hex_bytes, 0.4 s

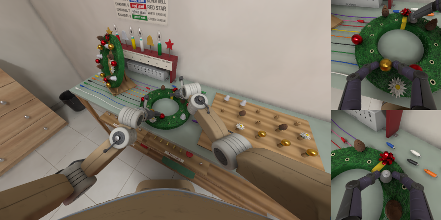R 80 488 538, -15 71 69, 98 0 20, 25, tips 0 -20 145, 0 22 146. L -77 484 390, 18 71 68, 97 0 -25, 31, tips 0 24 145, 0 -24 146. Base. Head 0 50. Camera 540, 0 77 64, 100 0 0

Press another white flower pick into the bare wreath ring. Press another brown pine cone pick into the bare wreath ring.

90599F6317AB7E185DB5F8007F281580080480BA7273C7B28268017D6B5180082780E8007F080C800800800800800
